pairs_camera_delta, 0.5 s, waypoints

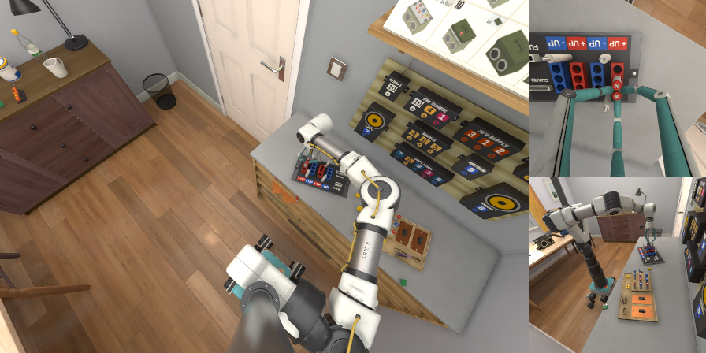R 226 -90 1107, 1 39 92, -65 -70 30, 17, tips 0 -16 199, 11 6 200, -14 7 199. Base. Camera 1046, 0 -40 -92

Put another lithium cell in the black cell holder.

position x=-1 y=-7 z=-18 grip=+6 thumb thumb_x=+0 thumb_y=-2 thumb_z=+0 index index_x=+5 index_y=+2 index_z=+0 middle middle_x=-2 middle_y=+2 middle_z=+0 | base forward=+0 left=+0 turn_left=+0.0
